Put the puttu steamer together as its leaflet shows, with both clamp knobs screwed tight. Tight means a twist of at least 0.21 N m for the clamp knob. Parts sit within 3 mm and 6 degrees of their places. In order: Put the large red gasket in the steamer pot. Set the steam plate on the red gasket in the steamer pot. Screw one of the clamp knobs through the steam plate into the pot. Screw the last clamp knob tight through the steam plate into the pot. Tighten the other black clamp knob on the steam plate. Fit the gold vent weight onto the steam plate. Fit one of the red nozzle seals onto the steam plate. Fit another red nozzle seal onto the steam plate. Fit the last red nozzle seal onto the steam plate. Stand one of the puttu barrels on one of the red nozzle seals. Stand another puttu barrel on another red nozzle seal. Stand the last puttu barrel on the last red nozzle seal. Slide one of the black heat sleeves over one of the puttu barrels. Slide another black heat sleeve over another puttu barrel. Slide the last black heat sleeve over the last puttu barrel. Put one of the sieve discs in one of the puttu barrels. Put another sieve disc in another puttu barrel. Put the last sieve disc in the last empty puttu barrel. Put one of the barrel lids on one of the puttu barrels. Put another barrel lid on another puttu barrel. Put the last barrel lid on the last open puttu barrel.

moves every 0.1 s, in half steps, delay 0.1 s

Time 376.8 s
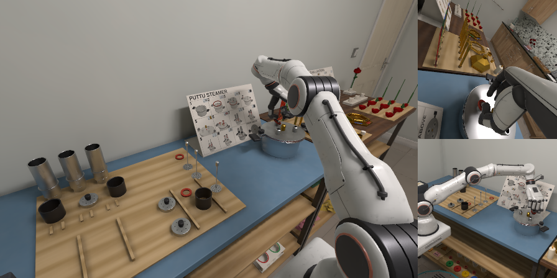C530 R590612485500600500600500501010t525544653i525589656m509561602r486557592l470556583e564545376

R494498498m500500502
R492498496
R492498494
R492498494m500501500
R494498496
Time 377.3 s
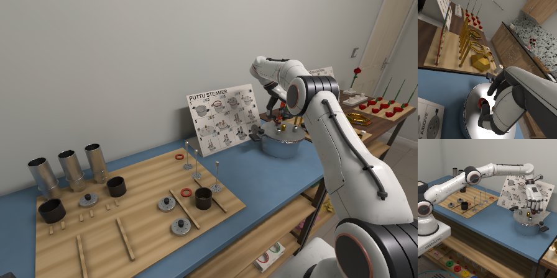C530 R588612484500600500600500501014t524541655i524592657m509561605r486558594l469556584e563544376

R494500496
R494502496
R496502496
R498502496
R500502496
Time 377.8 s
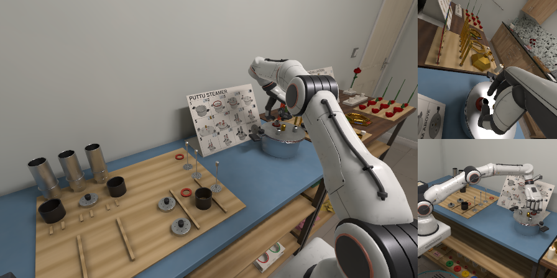C530 R587613484500600500600500501015t524541655i524592657m509562605r486558594l469556584e563544375

R500504496
R500504498
hold
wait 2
Rt499495500i499505500
hold
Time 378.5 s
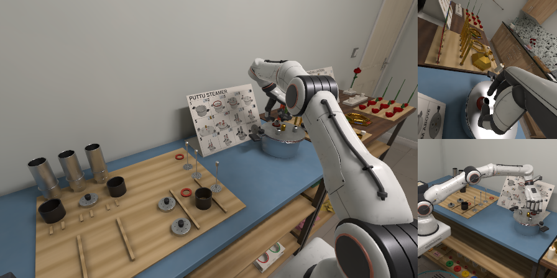C530 R587614484500600500600500501015t524541655i524592657m509562605r486558594l469556584e563544375

hold
Rt500498500
hold
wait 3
R496482494500498500500t500496500i500504499
R490456488500496500500
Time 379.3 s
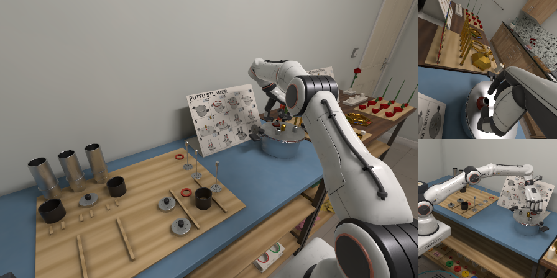C530 R587614484500600500600500501023t523536655i524597657m509562605r486558594l469556584e563544375

R476444474502490500500
R455456455500484500500
R437468441500480500500
R425478435500476500500
R421486429500472500500
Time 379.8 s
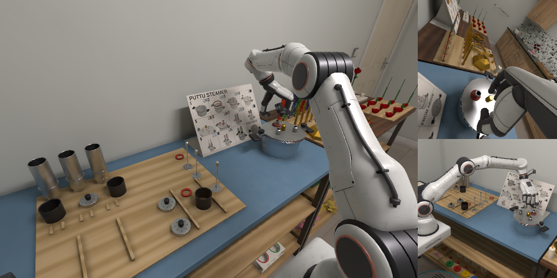C530 R577604476500600500599500513028t523532655i524601656m509562605r486558594l469556584e560527364

R421490427498470500500
R421492427498468500500
R421492429498466500500
R425492431498466500500
R427492433498466502500
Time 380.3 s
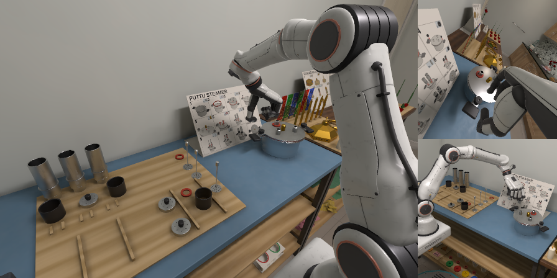C530 R556602457501600500591499542029t523532655i524601656m509562605r486558594l469556584e556509342

R429492433498466502500
R431492435500464502500
R431494437500464502500
R433494439498466502500
R433492441498464502500
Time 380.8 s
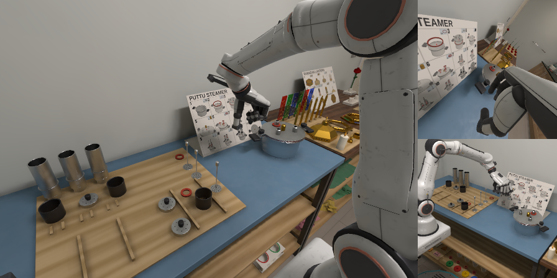C530 R536600439501600501572499570029t523532655i524601656m509562605r486558594l469556584e557500324

R433492439498464502500
R433492437498464502500
R431492439498464502500
R429494439498464502500
R429494437498464502500
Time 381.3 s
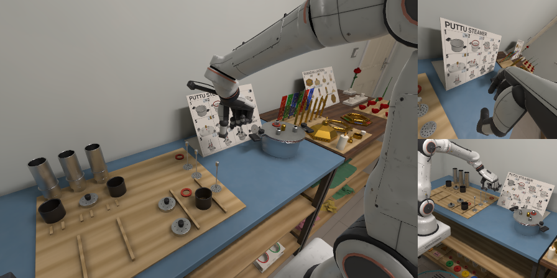C530 R517599423501600500544499590029t523532655i524601656m509562605r486558594l469556584e560496310

R429496435498464502500
R425502433498466502500
R423510431498466502500
R425518435498468504500
R427530437498468504500
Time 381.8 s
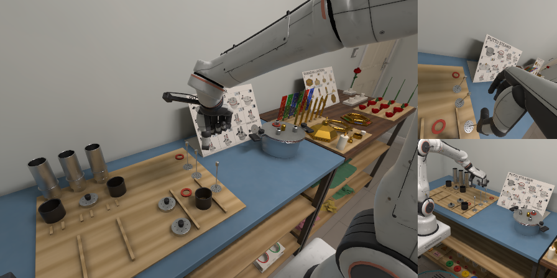C530 R496599404501600501512499599029t523532655i524601656m509562605r486558594l469556584e564495302

R435548443498470502500
R447566453498474502500
R464582468498478502500
R480588482498484504500
R492586492498492504500
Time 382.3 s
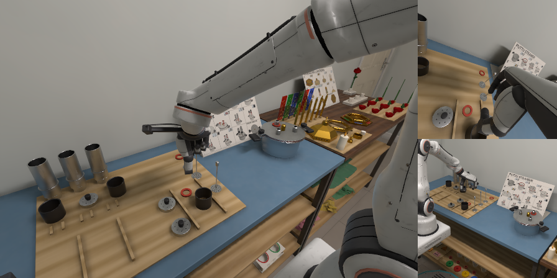C530 R480614390501600501485500599029t523532655i524601656m509562605r486558594l469556584e559495304

R500572500
R502558502500500502500
R504540504
R504518502
hold
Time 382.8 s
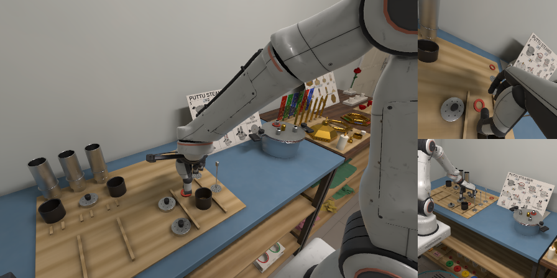C530 R479633389500600499481501598029t523532655i524601656m509562605r486558594l469556584e551498311

hold
hold
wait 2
R502500502
R504500504
hold
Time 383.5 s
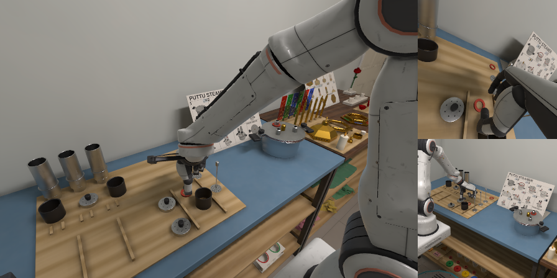C530 R479633389500600500482500598029t523532655i524601656m509562605r486558594l469556584e550498311

R502498500
hold
R500500500
R502516498
R502534498
R502544498
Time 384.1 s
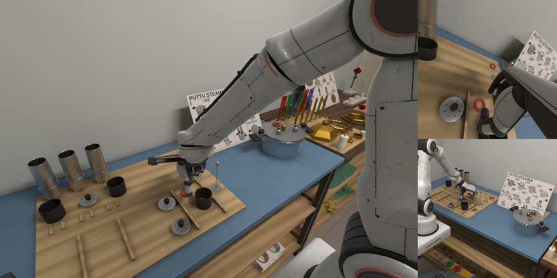C530 R480636389500600500482500598029t523532655i524601656m509562605r486558594l469556584e549498312

R502542500
R502532500
R502522500
R502512498
hold
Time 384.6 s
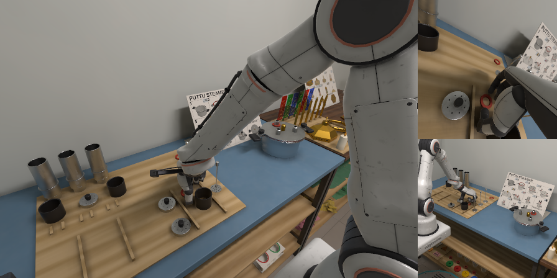C530 R479645389500600499482501598029t523532655i524601656m509562605r486558594l469556584e543501317

hold
Rt501505500i500499501
Rt501508500i500495501
Ri500495500
Ri500495500
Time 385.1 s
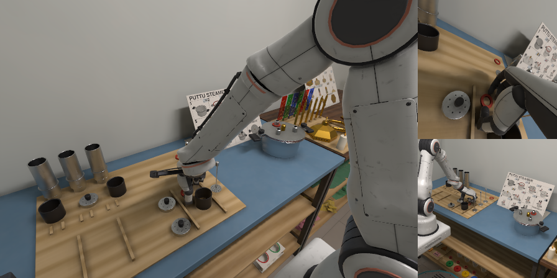C530 R479645389500600500482500598022t524537655i524599657m509562605r486558594l469556584e543501317

Rt500502500i501495500
Rt499496500i500498500
Rt499499499i500498499m500500499r500500499l501500499
Rt500499499m500500496r499500496l501500497
Rt500503499i500497499m500500495l501500496
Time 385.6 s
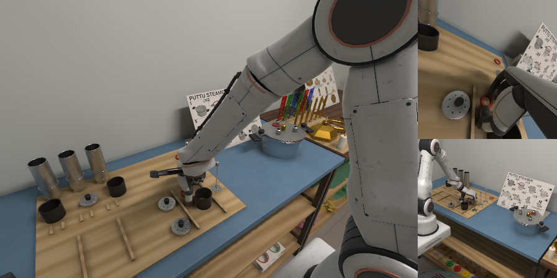C530 R479645389500600500482500598020t524537654i524594656m509562605r486558593l470556584e543501317

Rm500500495r500500496
Rm500500496r500501496l500501497
R502494500m500500497
R502490500
R502484500r500501499
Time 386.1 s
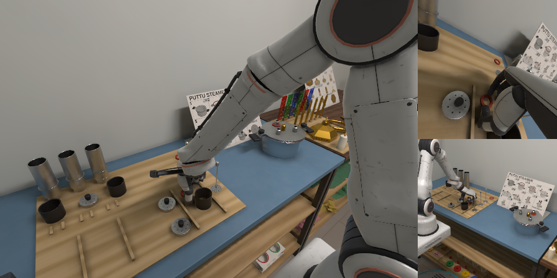C530 R479645389500600500482500598018t524539654i524593656m509562598r486558587l469557579e543501317

R502482500i500498500
R502474500
R502466500t500502500l501500499
R500474500i500498499
R502490498
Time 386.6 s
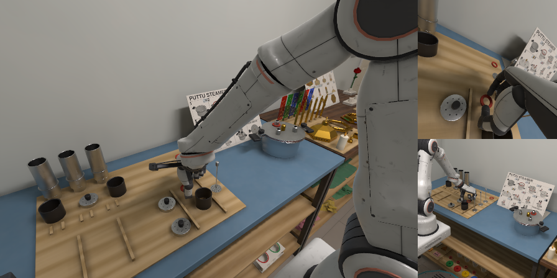C530 R479638389500600500482500598017t524539654i524592657m509562597r486559587l470557578e547499314

R502498500
Rt500503499
R502498500
R502476500
R502446500
R506422502
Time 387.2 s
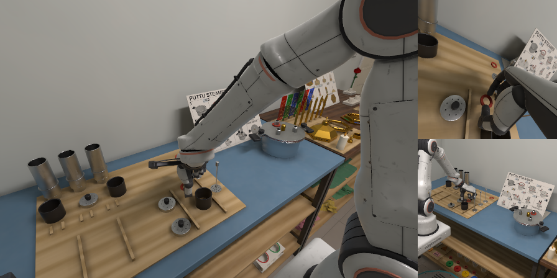C530 R479636389500600500482500598016t524540654i524592656m509562597r486559586l470557578e549499312

R510410506
R526410516
R544414525
R562430537
R573444545
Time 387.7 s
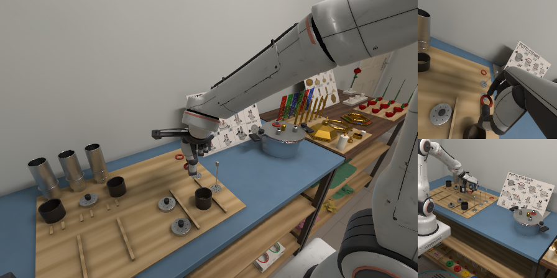C530 R485613393500600500482500598016t524540654i524592656m509562597r486559586l470557578e562495303

R581460551500500500500
R585470553500500502500
R587480553
R589486555
R587492555
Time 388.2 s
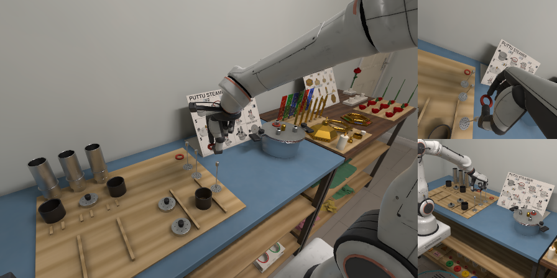C530 R506603407498600499481501598016t524540654i524592656m509562597r486559586l470557578e569494297

R589496555
R589496555
R589496555
R589496553502500500500
R589496555
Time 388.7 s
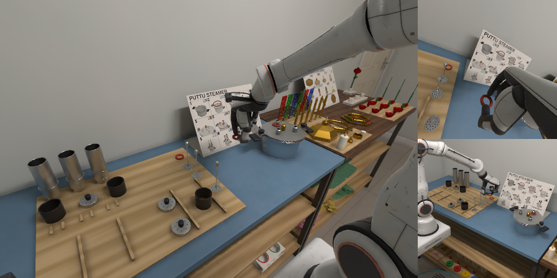C530 R530602422498600499481501598016t524540654i524592656m509562597r486559586l470557578e569495300

R589498555
R587498553
R589496553500502500500i500498500
R587496553
R589498555
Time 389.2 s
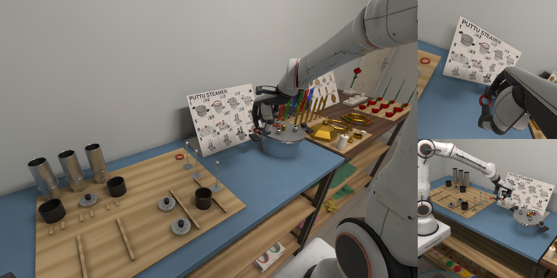C530 R554601437496600498481501598015t524541654i524592656m509562597r486559586l470557578e570496311

R589498553t501502500
R587496553i501497499
R587496553502500500500
R585496553
R587496553
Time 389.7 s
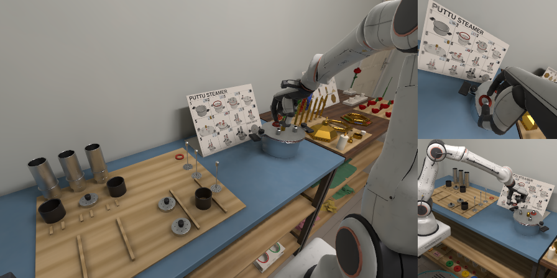C530 R578601453496600498481501598015t524541655i525591656m509562597r486559586l470557578e575500326

R585500551
R581506549
R569518543
R554530533
R532538520
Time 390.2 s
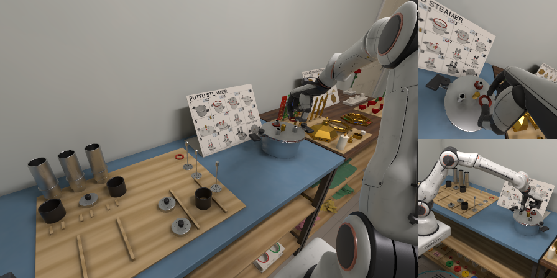C530 R600603467495600498481501598014t524541655i525591656m509562597r486559586l470557578e584508342

R512538506
R500526498
hold
R498498496502500500500
hold
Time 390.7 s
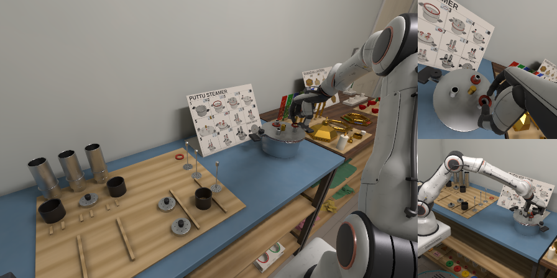C530 R605611470496600498481501598014t524541655i525591656m509562597r486559586l470557578e587512346

R498498498
hold
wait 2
R496496494
hold
hold
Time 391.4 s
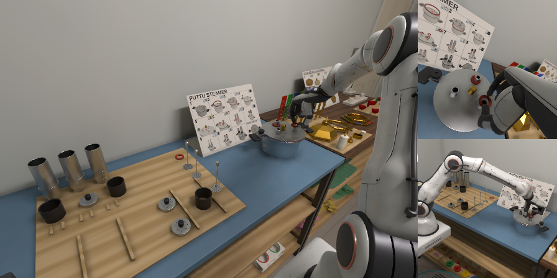C530 R604611469495600499481500598014t524541655i525591656m509562597r486559586l470557578e587512346

hold
R502480498496500506500
R504464498494500514500
R506474500494500518500
R506498498492500518500
